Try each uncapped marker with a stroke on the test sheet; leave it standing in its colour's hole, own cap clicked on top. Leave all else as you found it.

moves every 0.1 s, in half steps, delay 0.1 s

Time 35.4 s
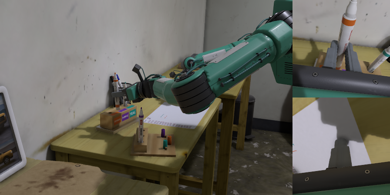C516 R541635692475591466553542573000e642559727 L466600606419528551551493586015e533563489

L470506513
L488500509
hold
L502498500500500500500
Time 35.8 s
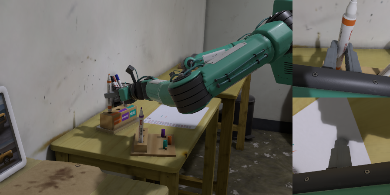C516 R541635692475591466553542573000e642559727 L460601608418528551553499585015e531564492

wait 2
L502500501500500502500
hold
L502504501
L502508501
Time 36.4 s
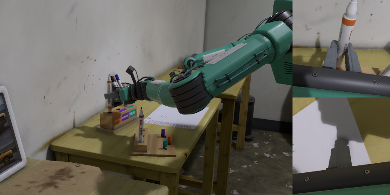C516 R541635692475591466553542573000e642559727 L460602608418527551553499585015e531564493

L502510501
L502508500
L502508500
L502512501
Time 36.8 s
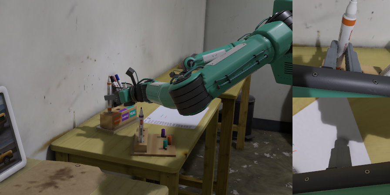C516 R541635692475591466553542573000e642559727 L460603608418527551553499585015e531565493

L502510501
L502510501
L502510500
L502510501
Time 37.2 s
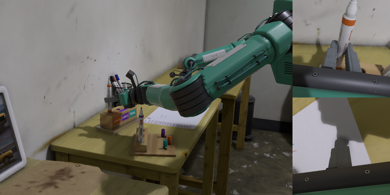C516 R541635692475591466553542573000e642559727 L460606608418527551553499585015e532567494

L502508500
L502508501
L502508500
L502510500
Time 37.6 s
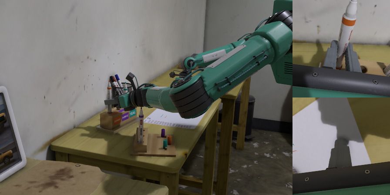C516 R541635692475591466553542573000e642559727 L460608608418527551553499585015e532568494

L502510500
L502510501
L502510501
L502510500
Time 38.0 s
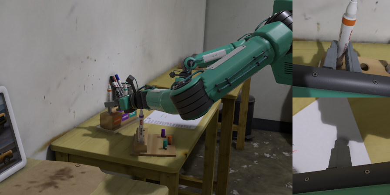C516 R541635692475591466553542573000e642559727 L460611608418527551553499585015e532569494

L502508500500502502500
L502508501
L502508501500500500500
L502510501
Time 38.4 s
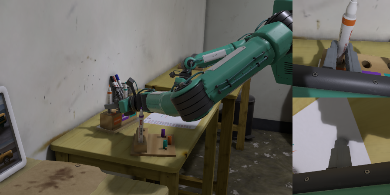C516 R541635692475591466553542573000e642559727 L460613608419527552553499585015e533571495

L502510500
L502510500
hold
hold
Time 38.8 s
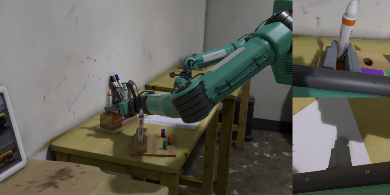C516 R541635692475591466553542573000e642559727 L460616608418527551553499585015e533572495

L502500501500500500521
hold
hold
L502498500
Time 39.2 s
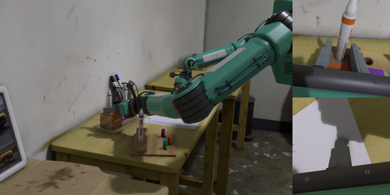C516 R541635692475591466553542573000e642559727 L461616608418527551553499585036e533572495

L503496497
L518492489
L536486479
L559482461500496500500
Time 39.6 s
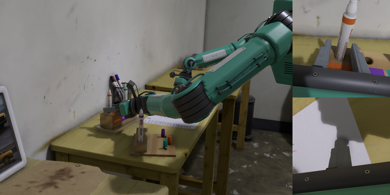C516 R541635692475591466553542573000e642559727 L462616607418527551553499585036e534571494

L577480444500492500500e516470449
L586480424500480500500
L587482409500470500500
L586484403500464500500
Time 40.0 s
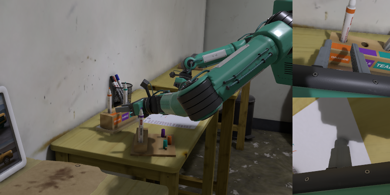C516 R541635692475591466553542573000e642559727 L476612596415527545547499588036e537566484

L585486401500462502500
L585486399500460502500
L584488395500462500500
L575492391500468500500
